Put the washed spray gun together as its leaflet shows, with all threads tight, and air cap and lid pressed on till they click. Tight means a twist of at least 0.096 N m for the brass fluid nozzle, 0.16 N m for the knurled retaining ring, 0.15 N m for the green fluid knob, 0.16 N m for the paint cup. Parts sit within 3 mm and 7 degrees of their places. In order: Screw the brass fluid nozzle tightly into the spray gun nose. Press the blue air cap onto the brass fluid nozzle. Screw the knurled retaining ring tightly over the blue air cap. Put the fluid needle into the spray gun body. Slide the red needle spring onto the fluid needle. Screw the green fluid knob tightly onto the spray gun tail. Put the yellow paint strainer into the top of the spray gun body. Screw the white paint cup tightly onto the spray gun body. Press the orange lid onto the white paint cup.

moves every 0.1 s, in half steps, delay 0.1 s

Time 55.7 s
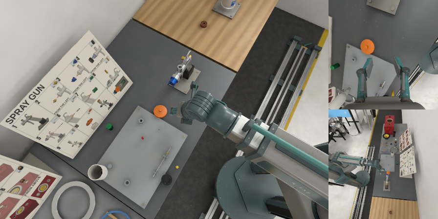C572 R508694304478596518596524489055e541638279

hold
hold
R500500500500500500497
hold
hold
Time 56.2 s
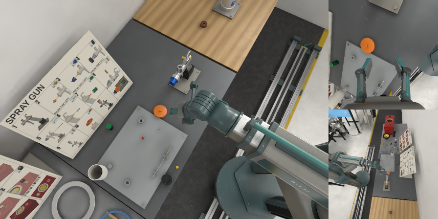C572 R508694304477596517597524491059e541638279

hold
hold
hold
B499500503
B499499513
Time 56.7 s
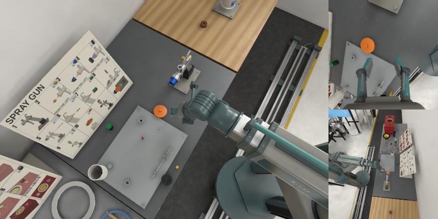C572 R508694304477596517597524491056e541638279

B498498528
B497498543
B496497555
B495496564
